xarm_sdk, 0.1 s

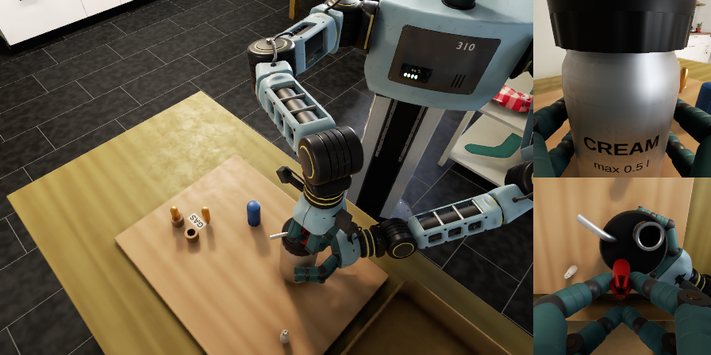R 582 -166 221, -1 2 -100, -89 45 2, 10, tips 18 -14 129, 19 12 130, -19 5 130, -19 -5 130. L 552 -198 78, 42 -90 -10, -91 -42 1, 70, tips 19 42 131, 19 -44 131, -19 -45 131, -19 42 131. Base. Camera 913 -149 793, -59 -19 -78, -31 95 0
right.set_servo_cartesian([581.8, -165.7, 220.9, 179.1, 0.6, -116.6])
right.set_gripper_position(73)
right.move_thumb(17.9, -13.6, 129.4)
right.move_index(18.6, 12.2, 129.6)
right.move_middle(-18.6, 4.7, 129.8)
right.move_ring(-18.6, -4.6, 129.9)
left.set_servo_cartesian([551.5, -198.2, 78.4, 176.7, -84.1, -61.6])
left.set_gripper_position(532)
left.move_thumb(18.7, 41.7, 130.6)
left.move_index(18.6, -44.4, 130.9)
left.move_middle(-18.6, -45.1, 131.1)
left.move_ring(-18.6, 42.2, 130.6)
base.move(0.0, 0.0, 0.0)

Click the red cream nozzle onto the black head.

right.set_servo_cartesian([582.7, -165.4, 209.4, 179.0, 0.7, -116.6])
right.set_gripper_position(3)
right.move_thumb(18.1, 10.5, 116.5)
right.move_index(18.6, -25.4, 102.1)
right.move_middle(-18.6, -30.2, 100.6)
right.move_ring(-18.6, 30.4, 100.7)
left.set_servo_cartesian([553.2, -197.6, 78.6, 176.5, -84.1, -61.4])
left.set_gripper_position(422)
left.move_thumb(17.7, 13.6, 126.6)
left.move_index(20.6, -0.6, 119.5)
left.move_middle(-16.6, -1.2, 120.1)
left.move_ring(-16.6, 0.1, 118.6)
base.move(0.0, -0.1, 0.0)
